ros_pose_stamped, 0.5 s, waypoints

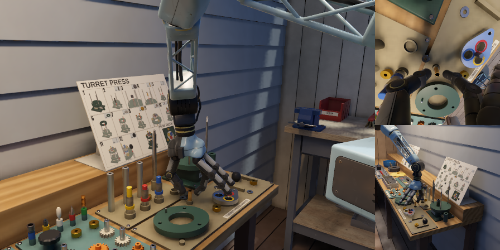R 723 135 51, -7 -7 -100, -70 -71 10, 26, tips 0 -26 175, 30 125 157, 0 23 178, -30 124 157. Camera -99 604 488, 85 -47 -24, -48 -88 2
pose: {position: {x: 0.7231, y: 0.1355, z: 0.0511}, orientation: {x: 0.925, y: -0.377, z: -0.018, w: 0.046}}
gripper: {position: 0.0257}
thumb: {thumb_x: 0.0000, thumb_y: -0.0265, thumb_z: 0.1754}
index: {index_x: 0.0303, index_y: 0.1249, index_z: 0.1568}
middle: {middle_x: 0.0000, middle_y: 0.0225, middle_z: 0.1777}
ring: {ring_x: -0.0303, ring_y: 0.1243, ring_z: 0.1571}

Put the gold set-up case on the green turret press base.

pose: {position: {x: 0.7229, y: 0.1360, z: 0.0436}, orientation: {x: 0.925, y: -0.377, z: -0.018, w: 0.046}}
gripper: {position: 0.0252}
thumb: {thumb_x: 0.0000, thumb_y: -0.0254, thumb_z: 0.1761}
index: {index_x: 0.0303, index_y: 0.1249, index_z: 0.1566}
middle: {middle_x: 0.0000, middle_y: 0.0230, middle_z: 0.1782}
ring: {ring_x: -0.0303, ring_y: 0.1241, ring_z: 0.1573}
